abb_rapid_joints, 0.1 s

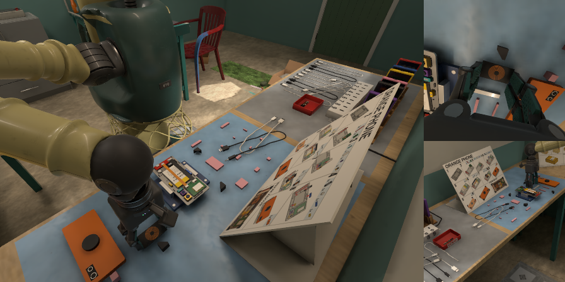R joints 137 55 38 105 -65 -78 34, 683 -397 21, -10 0 -99, 0 -100 0, 58. Torso joints 418. Base. Camera 947 -449 480, -53 52 -67, 70 71 -1
MoveAbsJ [136.6,55.2,37.5,105.2,-65.0,-78.3,34.5], vmax, fine, tool0;
g_MoveTo 58.0;
Set_torso [418.4];
Set_base [0.0,0.0,0.0];

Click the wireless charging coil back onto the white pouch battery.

MoveAbsJ [137.1,55.1,37.5,105.3,-64.6,-78.7,34.5], vmax, fine, tool0;
g_MoveTo 48.9;
